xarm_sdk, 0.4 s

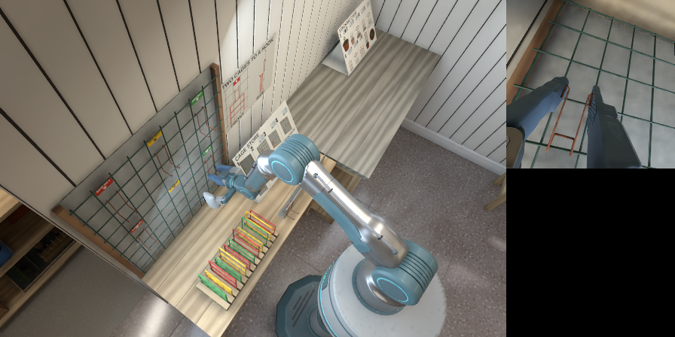R 764 -71 243, 82 -1 -57, 0 100 -1, 38. Base. Camera 263 392 1467, 27 -42 -87, -82 -57 2
arm.set_servo_cartesian([763.7, -71.3, 242.8, -178.7, 55.2, -179.1])
arm.set_gripper_position(356)
base.move(0.0, 0.0, 0.0)

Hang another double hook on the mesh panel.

arm.set_servo_cartesian([763.8, -68.9, 242.9, -178.6, 55.2, -179.0])
arm.set_gripper_position(470)
base.move(0.0, 0.1, 0.0)
